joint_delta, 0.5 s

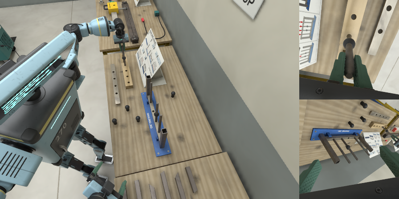R joints -35 118 52 112 152 -56 -33, 410 -191 381, -3 76 -65, -85 33 42, 110. L joints 101 117 -91 87 -88 87 -96, 148 743 215, 0 -1 -100, -91 -41 0, 16. Torso joints 493. Base. Camera 578 -290 1088, -11 56 -82, 98 20 0

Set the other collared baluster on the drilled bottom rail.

R498499499499500500498500 L500509578593504567585484 B500500500
